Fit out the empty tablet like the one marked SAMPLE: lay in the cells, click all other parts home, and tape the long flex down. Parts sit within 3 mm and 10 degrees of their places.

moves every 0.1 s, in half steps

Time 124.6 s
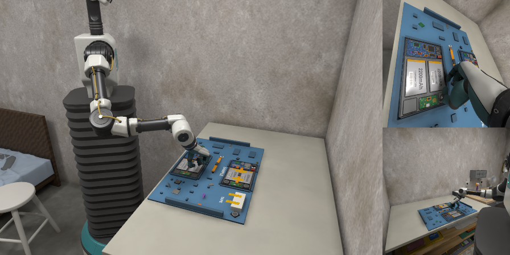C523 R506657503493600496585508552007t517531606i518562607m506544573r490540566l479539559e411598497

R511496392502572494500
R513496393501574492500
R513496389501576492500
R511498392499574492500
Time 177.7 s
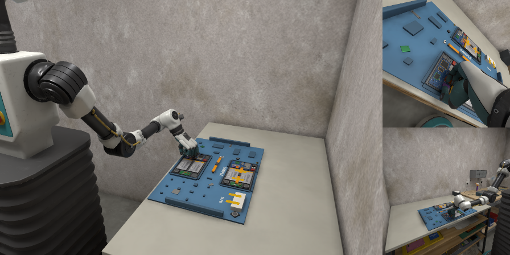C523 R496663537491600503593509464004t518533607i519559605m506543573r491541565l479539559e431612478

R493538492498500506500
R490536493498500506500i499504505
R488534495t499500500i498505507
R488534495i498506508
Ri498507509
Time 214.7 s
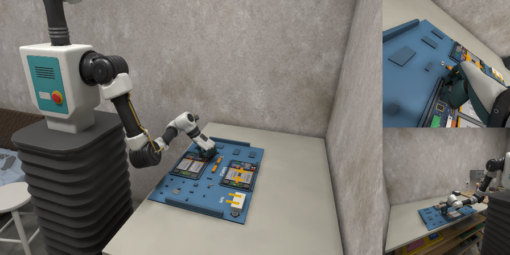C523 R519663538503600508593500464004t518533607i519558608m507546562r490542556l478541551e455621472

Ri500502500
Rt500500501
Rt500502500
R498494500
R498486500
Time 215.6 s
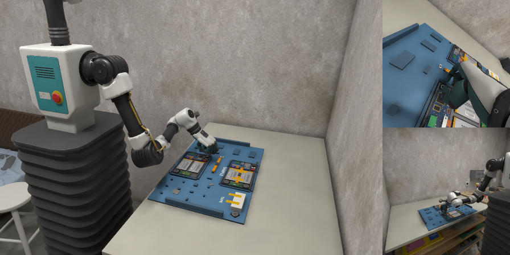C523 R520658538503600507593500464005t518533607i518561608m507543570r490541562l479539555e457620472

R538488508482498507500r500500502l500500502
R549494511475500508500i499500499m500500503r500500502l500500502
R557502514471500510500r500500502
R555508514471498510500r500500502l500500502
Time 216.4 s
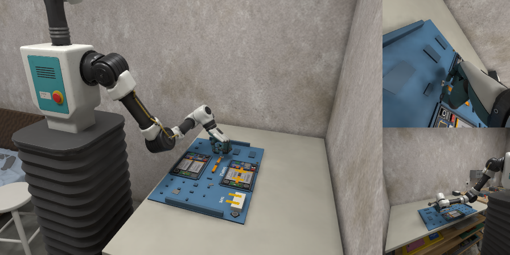C523 R536660540493598481594500466005t518533607i518562608m506544574r490540566l478539559e467616493

hold
hold
hold
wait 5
R504506496t499495500i499505500
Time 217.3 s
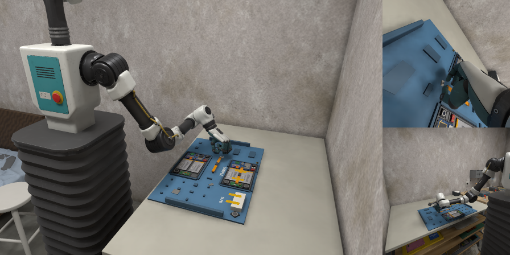C523 R536660540493598481594500465006t518532607i518562608m506544574r490540566l478539560e467616493

R508514493
R508518495
R504516496i500501500
R500510500
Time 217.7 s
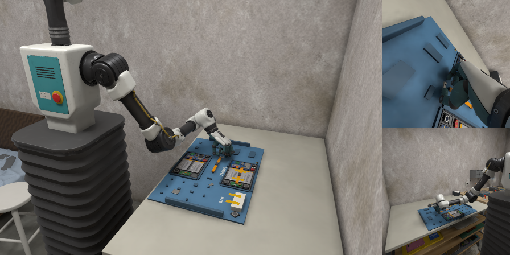C523 R538664539493598481594500466012t517528607i517567608m506544574r490540566l478539560e467616493

hold
hold
hold
Rt500505500i500495500
hold
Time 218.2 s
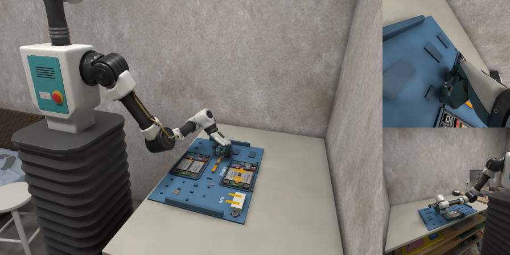C523 R537664539493598481594500465009t517530607i518564608m506544574r490540566l478539560e467616493

Ri501495500
Ri501495500
Rt500501500i500495500
Rt501498499i500499499
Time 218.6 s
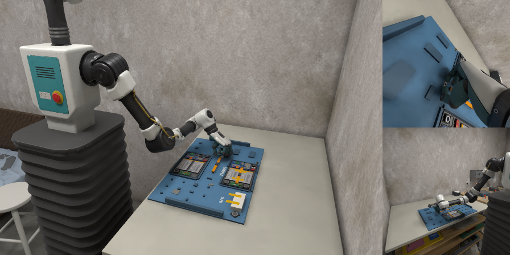C523 R538664539493598481594500465004t517532607i518559609m506544574r490540566l478539560e467616493

Rt501501498i501497498m500500498r500501499l501500499
Rm500500497r500500497l501501498
R498496500t500504499i500496499m500500497l501500497
R498492500t500504498i500495498m500500497r500500497
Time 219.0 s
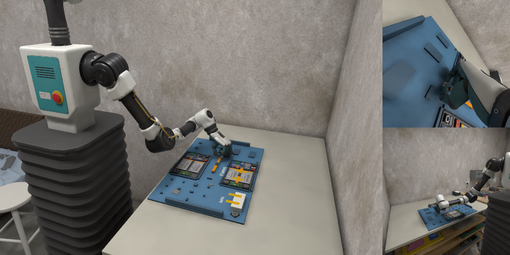C523 R537664539493598481594500465004t518532606i518559608m507544571r490540563l479539557e467616493

R498484500t500505498i501494497m500500497r500500497l500500498
R498474500t500506497i501493496m500500497l500501498
R492468498t500507497i501492496m500500497r500501498l500501498
R480466495
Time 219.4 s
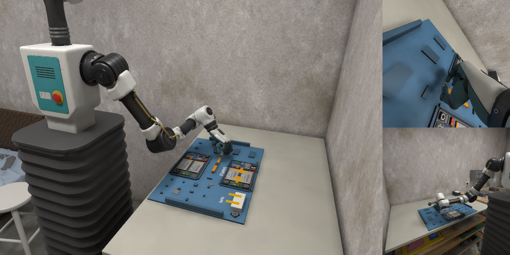C523 R537659539493598481594500465004t518533607i518559608m507544567r491541560l479540555e468616492

R463472490t501508496i502491496m500500497r499501498l500501498
R445482483
R431496480500502500500t501510495i502490495m500501498r500501498l500501498
R427504477
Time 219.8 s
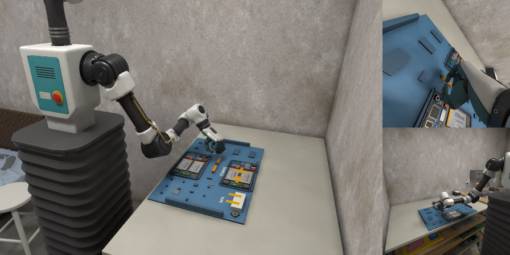C523 R526657536493598481594500465004t518532607i519559608m507545564r490542558l478541552e464618486

R435508482m500501498r500501498l500501498
R453510485498502500500
R470510492
hold
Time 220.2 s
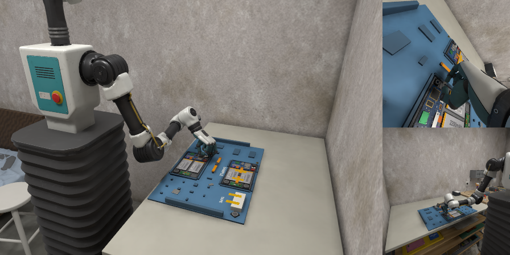C523 R517659533493598480593499464005t518532607i518559608m507545563r490542557l478542551e457621482

hold
hold
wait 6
R498504500500506500500
R498510498500510500500
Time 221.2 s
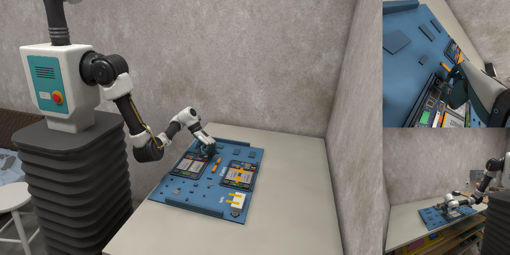C523 R518660533493598480593500463005t518532607i518559608m507545563r490542557l478542551e457621483

R496512498
R498508500
R496510500
R496512500500500502500
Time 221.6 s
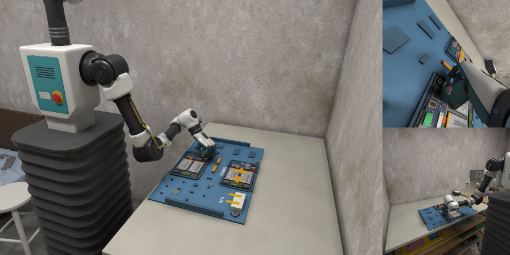C523 R517662533492598481592500460005t518533607i518559608m507545563r490542557l478542551e456621483

R494516500
R494520498
R494522498
R494520498
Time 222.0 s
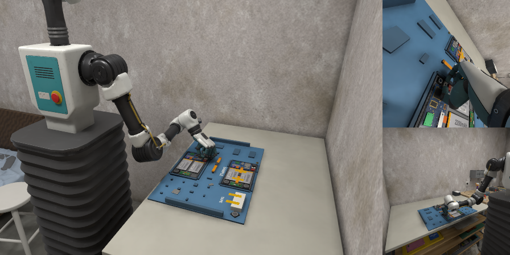C523 R517663533492598481592499460005t518533606i518559607m507545563r490542557l478542551e456621483

R496512500
R498504500
R498500500500500502500
R498498500500500500500
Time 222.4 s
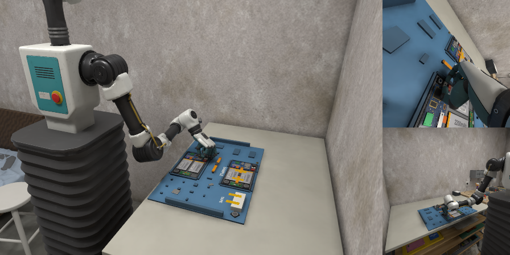C523 R517663533492598481592500460005t518532607i518559608m507545563r490542557l478542551e456621483

R498498502
hold
hold
Rt501505497i501495497
Rt500500499i500499500
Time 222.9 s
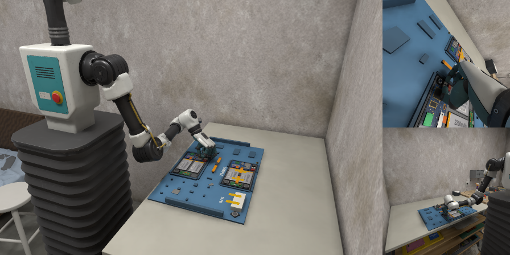C523 R517663533492598481592500460005t518532607i519559608m507545563r490542557l478542551e456621483

Rt500498500i500502500
hold
hold
Rt500501500
R500496500t500501500i500501501
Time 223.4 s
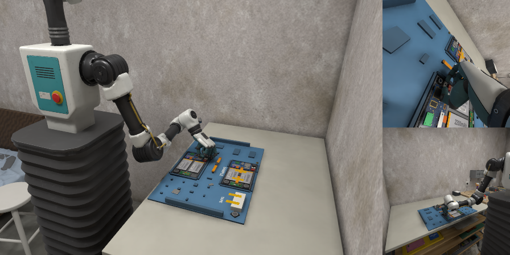C523 R517663533492598481592500460007t518531607i519560608m507545563r490542557l478542551e456621483

R500490500i500502501
R498482500i499502501
R498472500i499502500m500499504r500499502l500499501
R504468500m500499506r500499504l501498505
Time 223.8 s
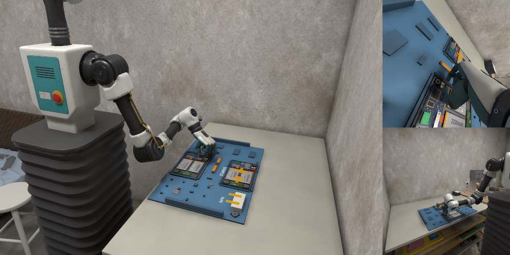C523 R517659533492598481592500460007t518531607i518562608m507544565r490541558l478541552e457621483

R518476499i500500499m500500506l500499503
R538484496504500498500m500500506r500499506l501499505
R563492494506498496500m500499505l500499504
R585496489508498497500r500499504
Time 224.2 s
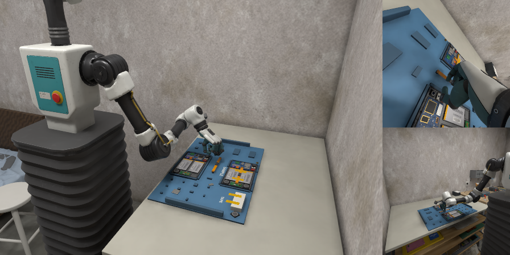C523 R527657532493598484592500461007t518531607i518562608m507544572r490540564l478539558e463618481

R603496488510498495500r500500502l500500502
R611496489510498495500m500500501
R613496489510496495500l501500501
R615496489512496495500
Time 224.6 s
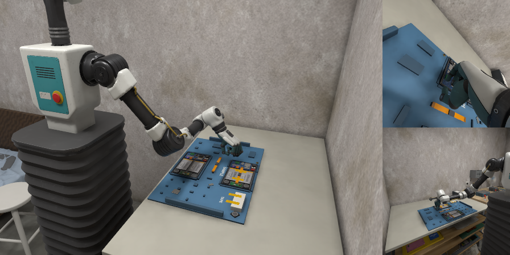C523 R550657530496599491593500462006t518531607i518562608m507543574r490540566l479539559e477610479

R613494487512496495500
R609500489510496495500
R597510490510498495500
R575518493508498495500
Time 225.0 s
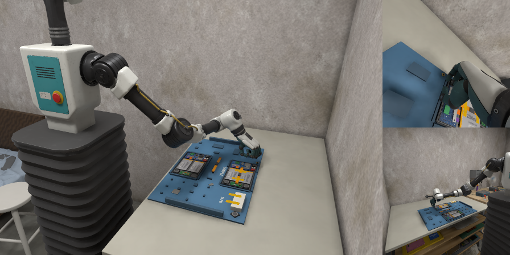C523 R571659528498600498593501464006t518531607i518562608m507543574r490540566l479539559e485603484

R551514493
R528510496502498496500
hold
hold
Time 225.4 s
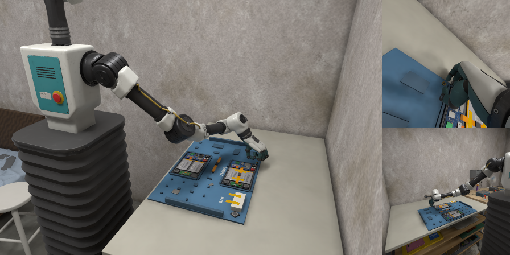C523 R577661527500600500594500465006t518531607i518562608m507543574r490540566l479539559e487601489

hold
hold
R504506498500508500500t500499499i500501500
R508516497500516500500
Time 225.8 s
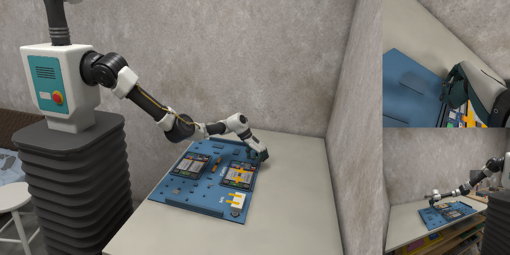C523 R578662527500600500592500462007t518531606i518563608m507543574r490540566l479539559e487601490

R506520498500514500500t500499500
R500516500
R500506498
hold
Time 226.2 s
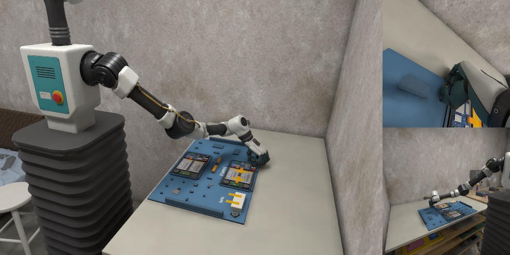C523 R579665527500600500591500458008t518530606i518563607m507543574r490540566l479539559e487601496

hold
hold
Rt499505500i500496501
hold
Ri501495500
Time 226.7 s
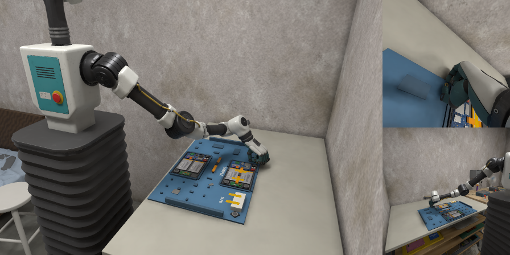C523 R579665526500600500591500458003t517534607i518560608m507543574r490540566l479539559e487601497

R494500500i501495500
Rt500501500i500495500
Rt501498500i500499500
Rt501501498i500497498m500500499r500500499l500500499
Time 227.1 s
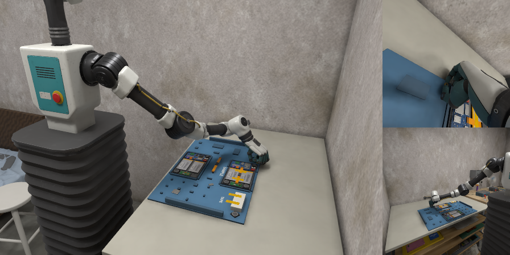C523 R579665526500600500591500458001t517535607i518558608m507543574r490540566l479539559e487601496

Rm500500497r500500497l500500497
Rt500503499i500496499
R494494502t500503499i501496499m500500497r500500497l500500498
R494490502m500500497r500501498l500501498
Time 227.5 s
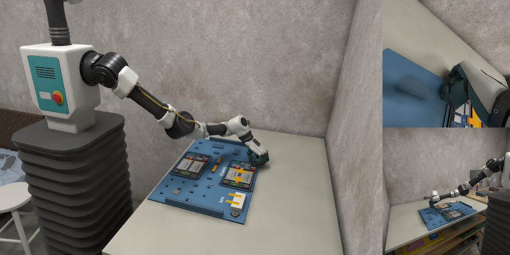C523 R579665526500600500591500458001t518534606i518557608m507543571r490540563l479539557e487601496

R496480500t500504498i501496498
R498468498t500505498i500495498m500500498r500501498
R498456498i501494497m500501498l500500498
R496450500t500506497m500501498r499501498
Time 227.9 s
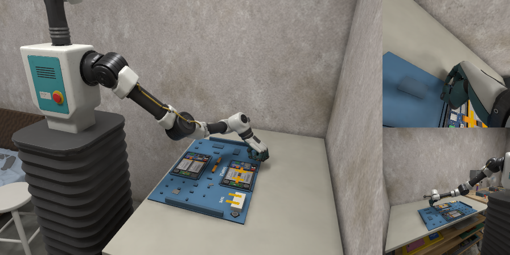C523 R579660527500600500591500458001t517534606i518557608m507544567r490541560l478540555e487600493

R496462500t501507497i502493496m500501498r499501498l500501498
hold
Rt501509496i501492495m500500498r500501498l500501498
hold
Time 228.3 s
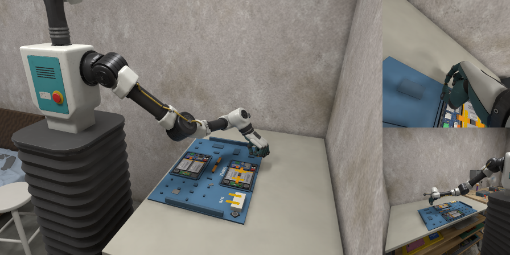C523 R579656526500600500591500458001t518535606i520557608m507545565r490542558l478542552e488600491

hold
Rm500500498r500500498 B496500498
B486501492
B471503484
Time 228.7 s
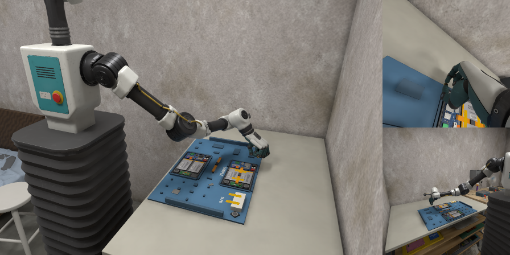C523 R578657524500600499590500457001t518535606i519557608m507545563r490543556l478542551e487600488

B456505476
B445506469
B439506466
B438507465
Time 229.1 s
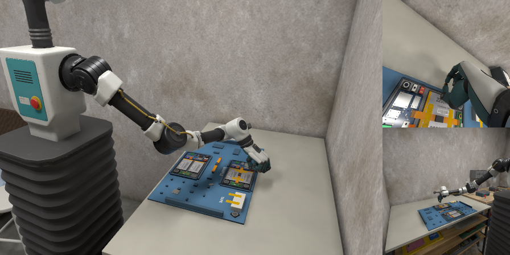C523 R570656489500600500586500450001t518535606i519557608m507545563r490543556l478542551e477600460

B442507468
B452506472
B464504479
B480502488
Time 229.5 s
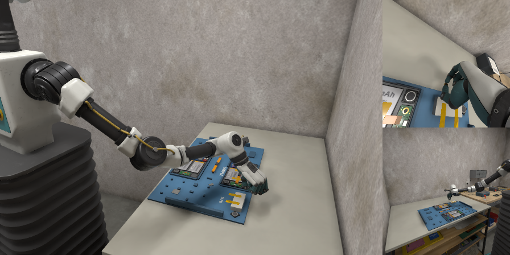C523 R558655455500600500582500443001t518535606i519557608m507545563r490543556l478542551e464600437

hold
hold
hold
hold
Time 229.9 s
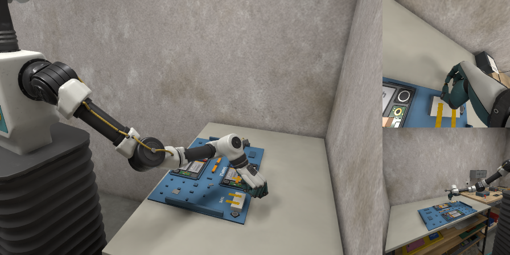C523 R558657455500600500582500442001t518535606i519557608m507545563r490543556l478542551e463600435

hold
hold
hold
hold
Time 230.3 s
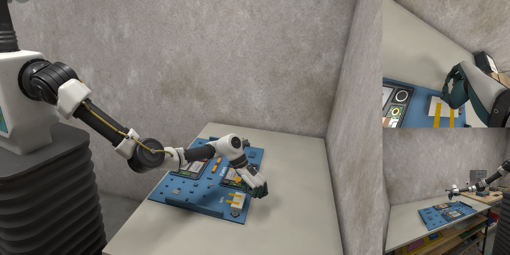C523 R558656453500600500582500442001t518535606i519557608m507545563r490543556l478542551e463600434

hold
R487498511500494500500
R473498520500488500500
R450500533500478500500
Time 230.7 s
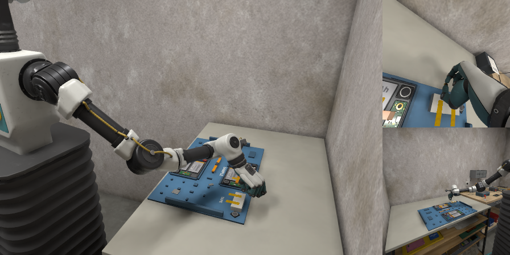C523 R556656456500600500584500446001t518535606i519557608m507545563r490543556l478542551e461601432

R433500546500470500500
R412500563500460500500
R401500574500454500500
R397500578500452500500
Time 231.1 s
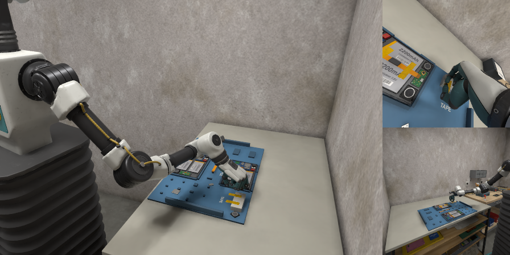C523 R540657467500600499595499469001t518535606i519557608m507545563r490543556l478542551e453606422

R399498578500452502500
R397498580502452502500
R397498578502452500500
R397498580500452500500
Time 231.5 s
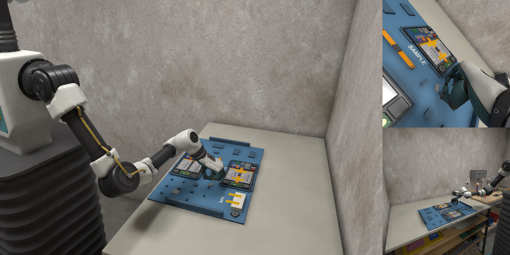C523 R519657482500600500600500501001t518535606i519557608m507545563r490543556l478542551e442613420

R399498578500452500500
R409506570500456502500
R422514557500464502500
R445516543500474500500
